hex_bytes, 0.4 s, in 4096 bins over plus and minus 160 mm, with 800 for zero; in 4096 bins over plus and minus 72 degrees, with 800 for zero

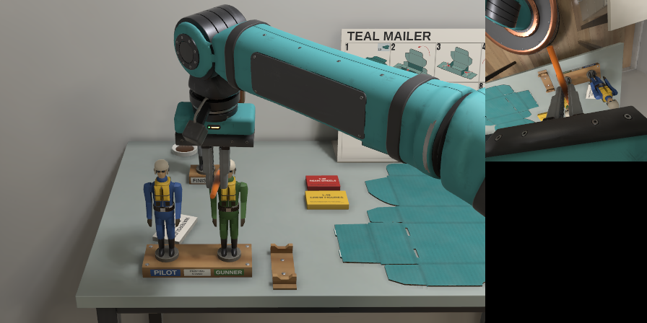R -39 490 880, 0 99 12, -100 -1 5, 10. Base. Camera 718, 0 46 89, 100 0 0

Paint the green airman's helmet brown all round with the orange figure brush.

78C56080878C7F7440FFF800800800
